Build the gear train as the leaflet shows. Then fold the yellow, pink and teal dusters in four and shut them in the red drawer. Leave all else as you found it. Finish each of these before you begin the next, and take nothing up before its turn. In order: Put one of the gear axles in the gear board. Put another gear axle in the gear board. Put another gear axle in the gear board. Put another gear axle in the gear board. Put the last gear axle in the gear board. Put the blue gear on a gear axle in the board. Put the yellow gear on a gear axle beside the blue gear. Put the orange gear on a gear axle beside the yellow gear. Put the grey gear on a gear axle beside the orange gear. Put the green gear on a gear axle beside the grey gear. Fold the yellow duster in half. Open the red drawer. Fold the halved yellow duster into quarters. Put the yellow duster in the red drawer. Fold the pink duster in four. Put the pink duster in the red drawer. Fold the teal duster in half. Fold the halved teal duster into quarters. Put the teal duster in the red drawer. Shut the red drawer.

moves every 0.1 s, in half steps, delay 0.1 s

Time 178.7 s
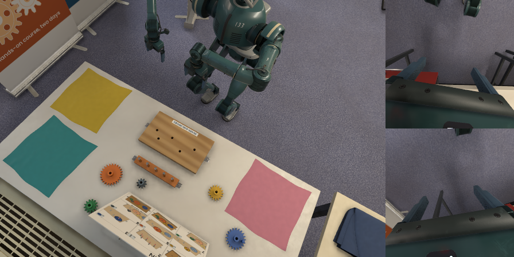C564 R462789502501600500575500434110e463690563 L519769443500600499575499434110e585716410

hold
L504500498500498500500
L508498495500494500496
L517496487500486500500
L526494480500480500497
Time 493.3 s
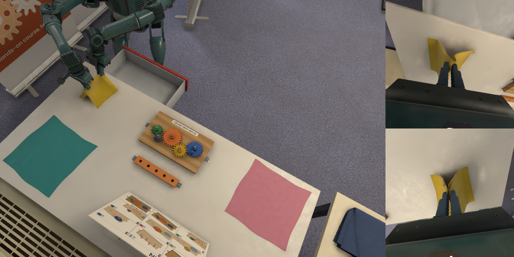C564 R384765425501600502413500550006e346713490 L397764445488597479587500451008e467708497

R500464500 L500464500
R500464502 L500464500
R500462500 L500464502
R502464502 L502464504
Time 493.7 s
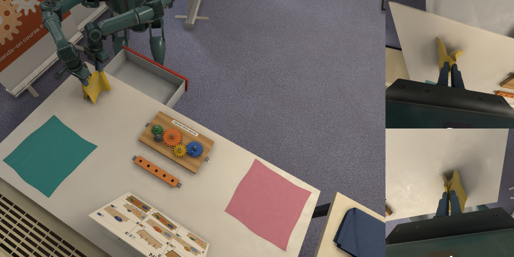C564 R384757425501600502413500550006e348710490 L397756445488597480587500451008e466705498

R504468506500498500500e506478506 L502466506
R505470514498498500500 L505470512
R506472523 L508472521498502500500
R510476531498500502500 L512478531
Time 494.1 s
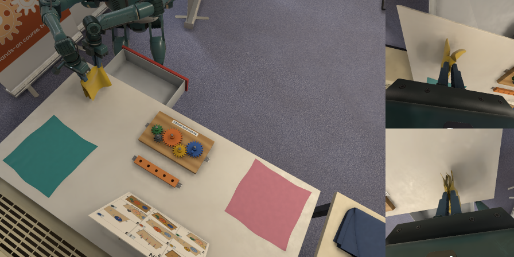C564 R385751427501600501413500549006e348706491 L398750447488597479587500451008e466701499

R511482537498502502500 L513482539
R513488543496500502500 L515488545500500500500
R513492545496500502500 L514492547
R514496549 L514498551500500500500
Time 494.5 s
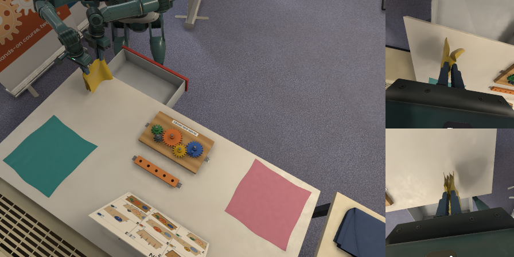C564 R387747435499600498413500549006e342702495 L400746455488597478587500450008e473696500

R514500553498500502500 L514500553e533476513
R514502553498500502500 L514502555
R514502553498500502500 L514504555500500500500
R514504553498500502500 L514504553
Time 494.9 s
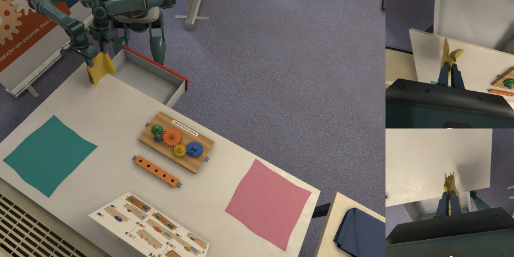C564 R390747446498600496413500549006e336699498 L403746467487597477587500450008e480692503

R512504553498500502500 L516502553500500500500
R512502553496500502500 L514502555500500500500
R514502553 L514502555
R514504553498500502500 L514504555500500500500
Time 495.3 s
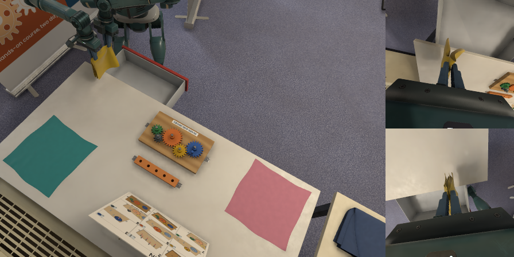C564 R393748458497600494413500549006e331698502 L406747478487596476587500450008e486689505

R512504551498500502500 L514506553e519480516
R512508549498500502500 L512508551500500500500
R510512547498502502500 L510512547500500500500
R507520539e493494510 L507520541
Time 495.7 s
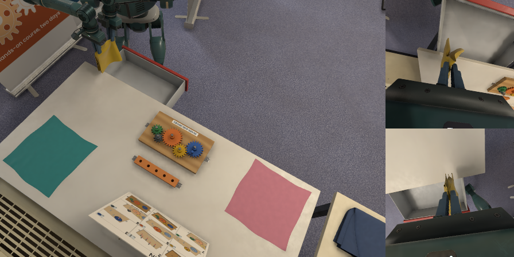C564 R395749469496600492413500549006e329696504 L408748489486596476587500450008e489685508

R503526534498500502500 L505526537500500502500
R502530532 L503530534
R502532530498500502500 L502532532
R500530526 L500530528500500500500
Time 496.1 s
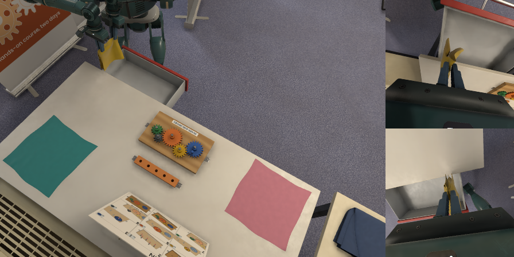C564 R396754476495599491413500549006e327696506 L409754496485596475587501450008e490684509

R500526522498500500500 L502526524
R501516514 L503516516
R501510510 L501510510
L500506506
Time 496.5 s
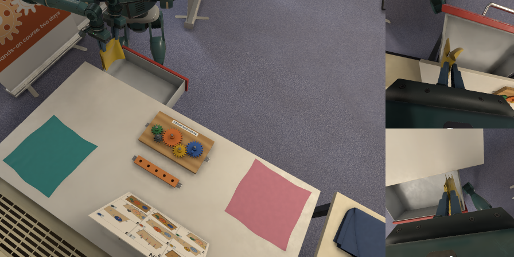C564 R396759481495599489413500549006e326697506 L409758501485596475587500451008e489684508

hold
hold
hold
hold
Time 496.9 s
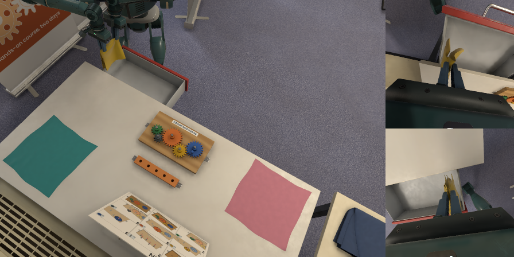C564 R396760481495599490413500549006e326697506 L409759501485596475587500450008e489685508

hold
hold
hold
hold
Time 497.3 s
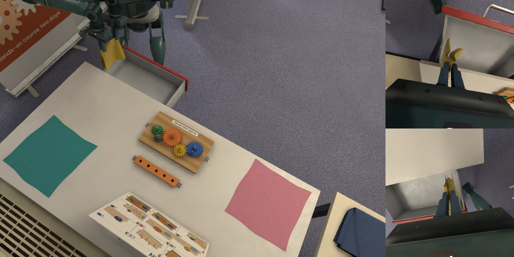C564 R396759481495599490413500549006e326697506 L409759501485596475587500450008e489685508

R504504496 L506502496
R513508491 L515506493
R525514484 L525512486
R536518479 L536518479
R546524472 L546524472e542510501
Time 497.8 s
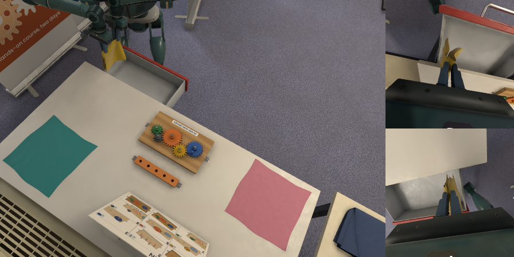C564 R399761479494599490413500549006e329697504 L412760500485596475587501451008e492686508

R553526468 L552526470e548512504
R555528468 L555528468498500500500e552518502
R555528468 L555528468
R555528466 L555528466
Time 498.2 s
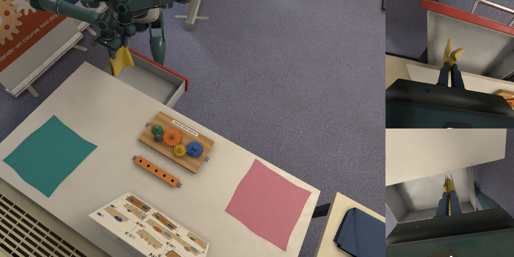C564 R409766473494599490413500549006e340699497 L422765494485596475587501450008e502689508

R555528466 L555528466
R555528468 L555526468
R552526470 L555524468
R552522470 L552522470
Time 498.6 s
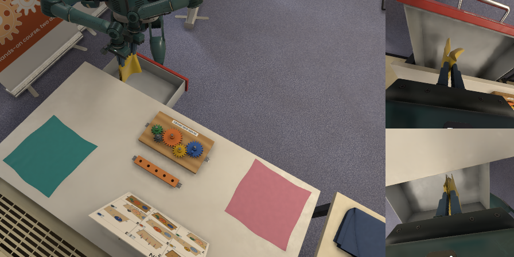C564 R421772467494599490413500549006e352703492 L434771487485596475587500450008e513695509

R550522470498500498500 L550522470498498498500e537514515
R548520472 L550520472498500496500
R548518472498500498500 L548518472498500496500
R548518472498500498500 L548518472
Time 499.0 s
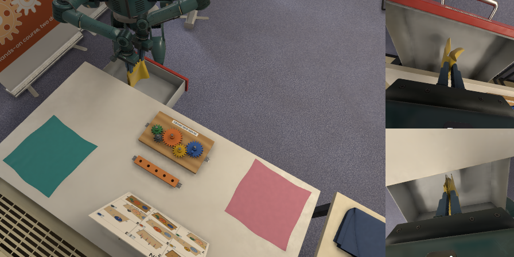C564 R431777460495599489413501549006e364707489 L445776481486596474587499450008e521699512

R548520472498500496500 L548518472498500498500
R546520472 L548518472498500498500
R548518472496500498500 L548518472498500498500
R546518474496500498500 L546518474498500496500
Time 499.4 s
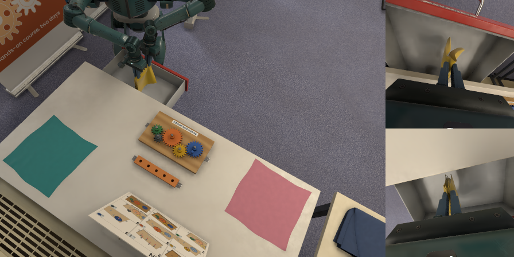C564 R442781455497599489413503549006e374712488 L455780475488596473587497450008e528703515

R542518477496500496500 L542518475e517508511
R536520479496500494500 L536518479496498496500
R529520482496500494500 L529518482496498496500
R523520486496502494500 L523518486496500494500
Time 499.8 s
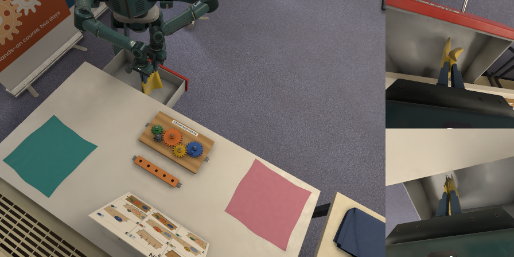C564 R451785450499599487413506549006e384717488 L464784470490596472587494451008e532706518

R517518487494502494500 L519520489497500492500
R511518493494500494500 L510518495497500492500
R504516496494500494500 L502516498496500494500
R494516502496500494500 L496516502494500494500
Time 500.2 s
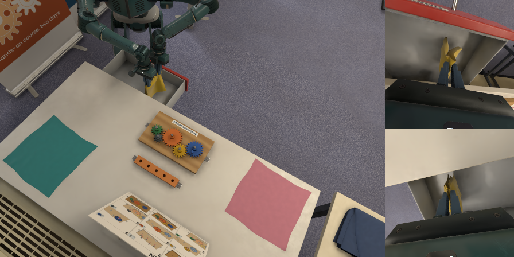C564 R455789447504599484413511549006e386720488 L468788468495595470586489451008e532707517

R488514505497500492500 L489516507494500494500
R485512507495500492500 L485514509496500494500
R485512509494500494500 L483512511496500494500
R483514509494500494500 L483512511496500494500
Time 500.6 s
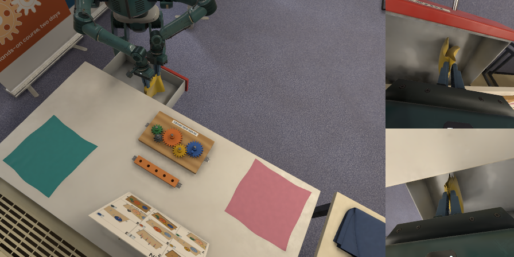C564 R453792448509598481414517549006e380720487 L466791468499594466586483451008e529707514

R481514509496500494500 L483514511496500494500
R481512509496500494500 L483514509496500494500
R483514511496500494500 L483514511496500494500
R483514509496500494500 L483516513496500494500
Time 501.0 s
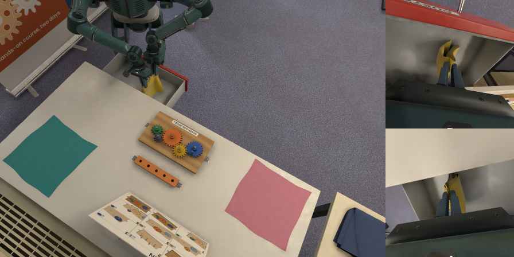C564 R449795450513597478415523548006e373720486 L463794470504593464585478452008e524707510

R483516509498500496500e478494500 L481516511496500494500
R481518509498500496500 L483516511
R483516511498500496500 L483518511498500498500
R481518511498500496500 L481518511498500496500
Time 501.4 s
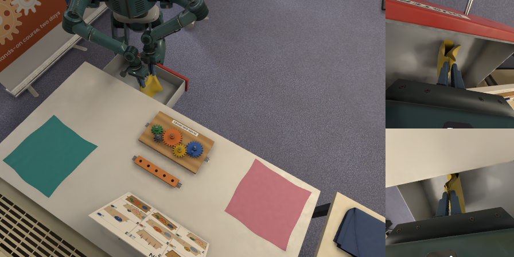C564 R446798452517596477416527547006e368719486 L459797473508592462584473452008e518709506

R481518509496500498500 L481518511
R481518509496500498500 L483516511498500496500
R483518511498500498500 L483518511
R483518511498500496500 L483518511498500496500
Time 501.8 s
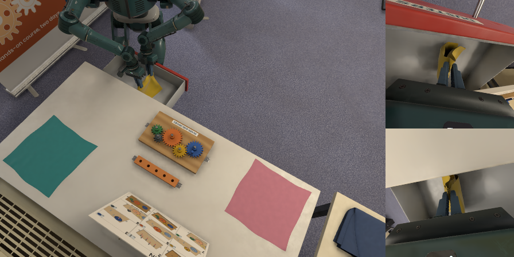C564 R442802455519595475417530547006e364720486 L455801475510591460583470453008e513711502

R481516509498500496500 L481516511e467506485
R481514509 L481514511498500498500
R481514511498500498500 L481514513498500498500
R481514511 L483514513
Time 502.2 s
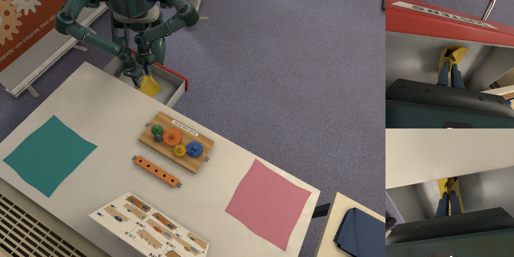C564 R438805457522594474417532546006e360721486 L451804477512590459582468453008e507712499

R481512511498500498500 L481512513500500498500
R481512511 L481512513
R479512510 L481512511500500498500
R479512510 L481512511
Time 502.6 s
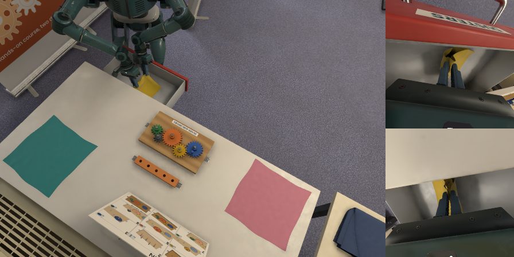C564 R434808459523593473418534546006e356721486 L447807479513590459582467453008e501715496

R481512509498500498500 L481512513
R481512511 L481510513498500500500
R481512511 L481510513
R481510509 L483510511500500498500
